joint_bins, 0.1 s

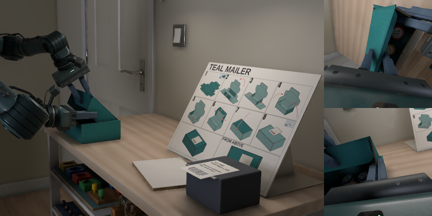R joints 44 33 -89 110 -42 -80 99, 512 -98 941, 100 -1 -6, -1 -100 -2, 3. L joints 77 14 -82 95 50 -91 -11, 519 -4 984, 47 2 -88, -88 -2 -47, 28. Torso joints 430. Base. Camera 43 -1301 1204, 51 84 -18, 86 -52 1

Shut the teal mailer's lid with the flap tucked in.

128 128 128 128 128 128 128 33 128 128 128 128 128 128 128 64 128 128 128 128
